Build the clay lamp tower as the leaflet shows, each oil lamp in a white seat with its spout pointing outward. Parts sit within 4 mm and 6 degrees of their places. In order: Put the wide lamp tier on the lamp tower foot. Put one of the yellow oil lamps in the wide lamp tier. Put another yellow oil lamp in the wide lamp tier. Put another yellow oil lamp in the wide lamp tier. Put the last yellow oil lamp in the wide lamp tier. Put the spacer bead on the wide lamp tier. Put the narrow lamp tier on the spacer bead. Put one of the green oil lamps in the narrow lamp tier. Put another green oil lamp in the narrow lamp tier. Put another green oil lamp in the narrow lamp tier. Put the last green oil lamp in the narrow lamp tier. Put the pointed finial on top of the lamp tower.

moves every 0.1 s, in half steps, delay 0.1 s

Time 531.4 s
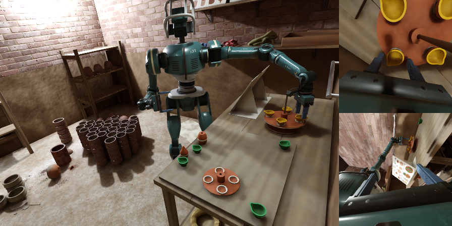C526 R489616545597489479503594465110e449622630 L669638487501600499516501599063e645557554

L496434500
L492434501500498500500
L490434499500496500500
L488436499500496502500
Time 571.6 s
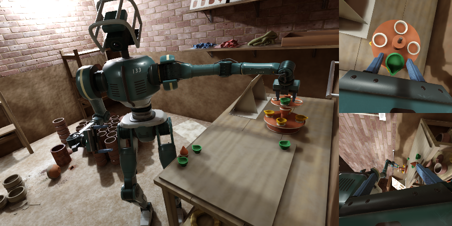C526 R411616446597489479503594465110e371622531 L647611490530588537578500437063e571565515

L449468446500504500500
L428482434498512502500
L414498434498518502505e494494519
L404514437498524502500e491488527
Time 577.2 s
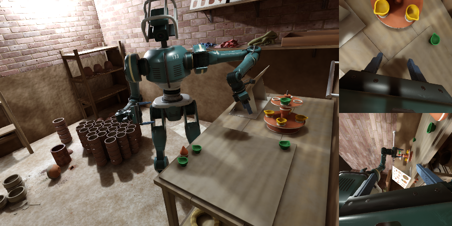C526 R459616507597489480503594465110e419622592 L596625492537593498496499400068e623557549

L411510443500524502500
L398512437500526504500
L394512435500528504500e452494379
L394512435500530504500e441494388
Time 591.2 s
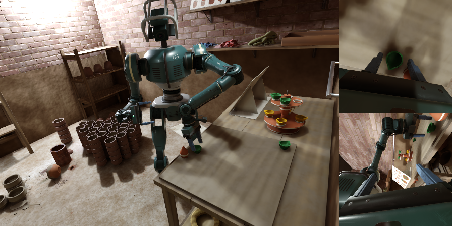C526 R459616507597489480503594465110e419622592 L519652455522596484441499419068e573567482

L500520500
L500516502
L500508500
hold
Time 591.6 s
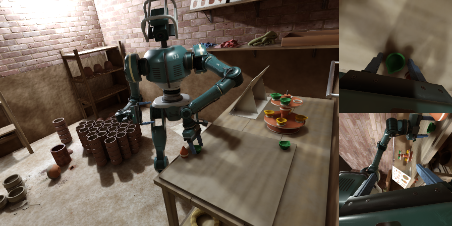C526 R459616507597489480503594465110e419622592 L520656455522596484441500419068e573569482

L498500500
L498500500500500500474
L500500500
hold
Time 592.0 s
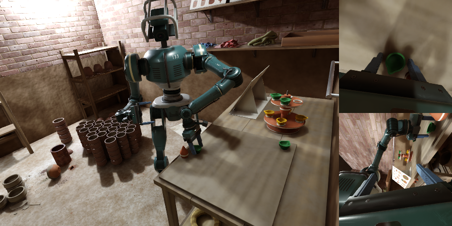C526 R459616507597489480503594465110e419622592 L519656455522596484441499419066e572569482

hold
hold
hold
L500498500
L500482500
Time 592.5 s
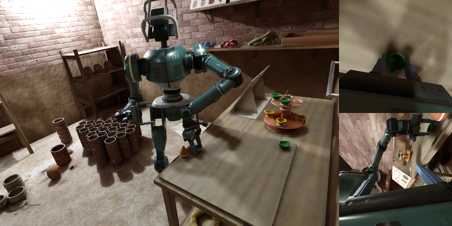C526 R459616507597489480503594465110e419622592 L519656455522596484441499419047e573569482

L500466500
L500454500
L502448502
L500454500
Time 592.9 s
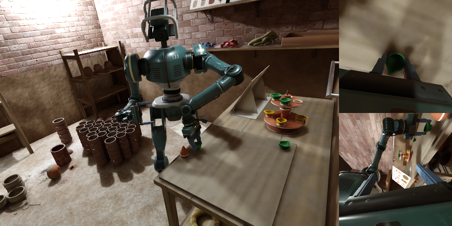C526 R459616507597489480503594465110e419622592 L520650455522596484441499419046e574566482

L500470502
L500486500
hold
hold
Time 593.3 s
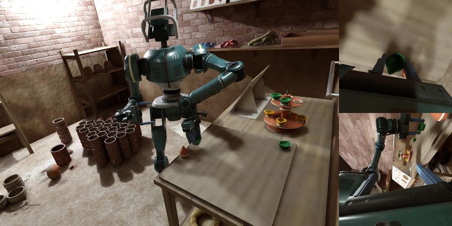C526 R459616507597489480503594465110e419622592 L520643455522596484441499419046e576562483

hold
L521490508500506500500
L546480519500512500500e549474521
L572470528500518500500
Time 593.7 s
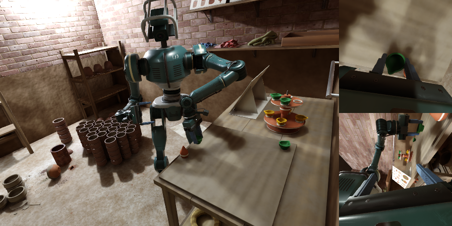C526 R459616507597489480503594465110e419622592 L523641456521596483439499421046e578562483

L588462534500524500500
L599458537500526498500
L603456539500528498500
L605456541500528498500e599472612
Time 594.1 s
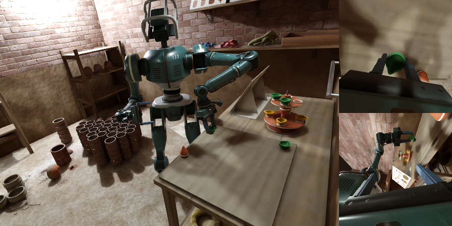C526 R459616507597489480503594465110e419622592 L543633464517596479425499433047e597555496

L605456541500528498500
L605456541500528498500
L605456543502528498500
L605456543502528500500
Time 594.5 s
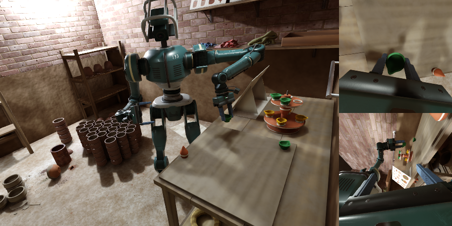C526 R459616507597489480503594465110e419622592 L566622473512596475413499451047e618551524

L605456541500526500500
L605456541500526498500
L605458543500528498500e488548626
L605460543500530498500e480546609
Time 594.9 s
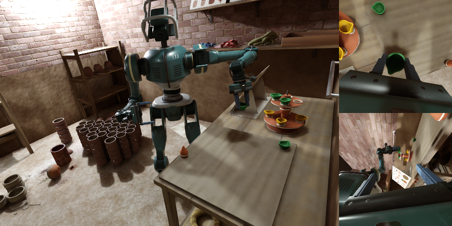C526 R459616507597489480503594465110e419622592 L589612482507596473404498471047e623558559

L605460543500530498500e475540583
L608462544502528498500e477530565
L605462543502528498500e483518544
L608466544502530500500e487512530
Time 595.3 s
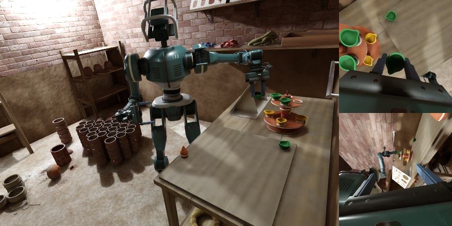C526 R459616507597489480503594465110e419622592 L613603492500596472400498492047e618568579

L608468544500530500500e492508517
L607472542500530498500e498504502
L609476542500530498500
L609484542500530498500
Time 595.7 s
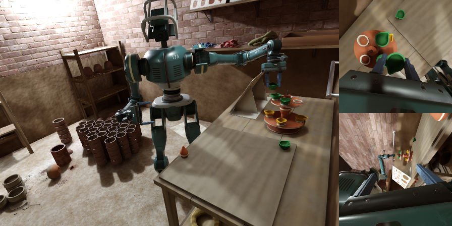C526 R459616507597489480503594465110e419622592 L637596502493596473401497515047e616570583

L609498542502530498500
L597520538502526498500e510492477
L578538528500522498500
L548544515500514498500
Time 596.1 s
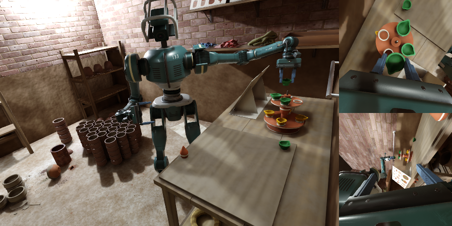C526 R459616507597489480503594465110e419622592 L659598511487596474406497535046e618567580

L521540506
L506524499
hold
hold
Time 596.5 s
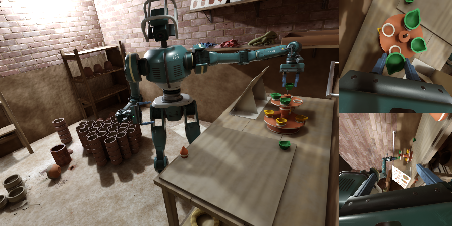C526 R459616507597489480503594465110e419622592 L664605513487596475408498539046e618567579

hold
hold
L492514483500502498500
L486528467
L489532475
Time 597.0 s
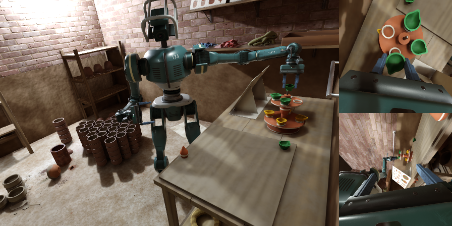C526 R459616507597489480503594465110e419622592 L662607510488596475408499540046e619567578

L497532492
L500526500e498512500
L500518500e498510500
L500514500
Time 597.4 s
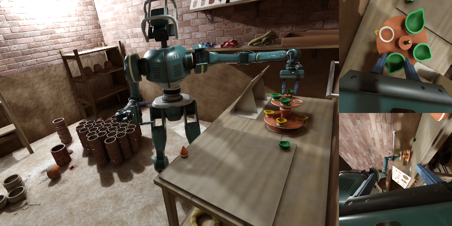C526 R459616507597489480503594465110e419622592 L662613508488596475408499540046e619568578

L500514500
hold
hold
hold
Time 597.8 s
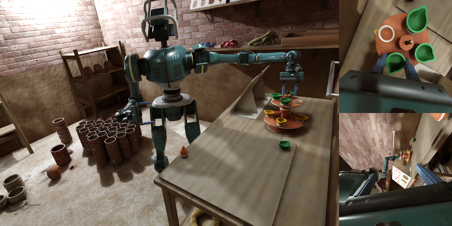C526 R459616507597489480503594465110e419622592 L662616508488596475408499540046e618568578

hold
L500500500500500500516
hold
hold
hold
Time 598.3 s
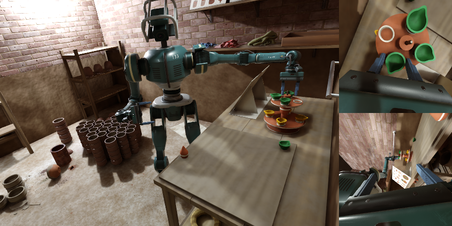C526 R459616507597489480503594465110e419622592 L662616508488596475408499540060e618568578

L500496500
L500478502
L498456502
L494444501500498500500
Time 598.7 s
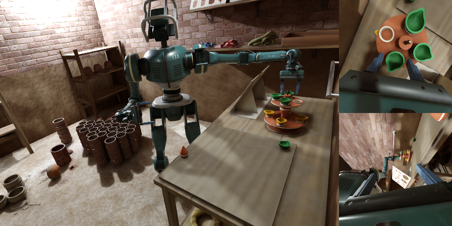C526 R459616507597489480503594465110e419622592 L662612508488596475408499540062e619568578

L488442499500494500500e500500500
L474450499500486500500
L458462499500478500505
L447476498500472500500
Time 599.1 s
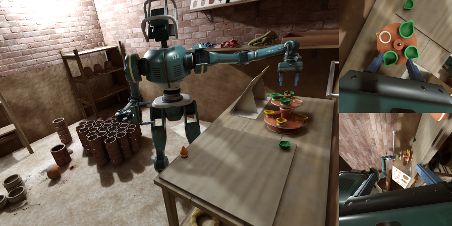C526 R459616507597489480503594465110e419622592 L657600508490596474405499533063e618567579

L439490497498468502500
L425504496498460502500e478522539
L413512494498454502500e476526539
L403522495498450500500e476522535
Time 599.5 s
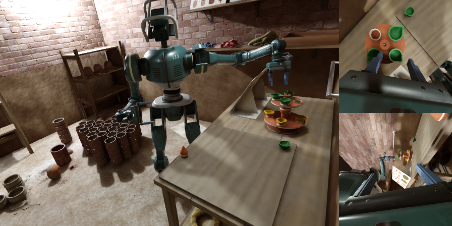C526 R459616507597489480503594465110e419622592 L642599507498596471400499505067e615570587

L401530495498446500500e477516533
L406532490496446502500e486508520
L414534485496446502500e496504504
L425536480498446500500e510494483
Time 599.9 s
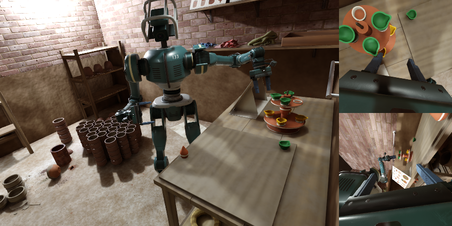C526 R459616507597489480503594465110e419622592 L621605505510595471406499465067e610574593

L439534473498446500500e524486463
L452534465498446500500e534482444
L463534460498444500500
L479534452498444500500
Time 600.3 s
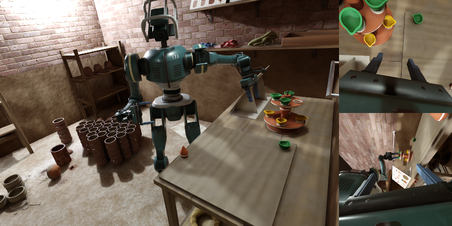C526 R459616507597489480503594465110e419622592 L608613499523594476428500430067e615571586

L490534445498446500500
L503532437498446500500
L516532430498446500500
L528532422498446500500
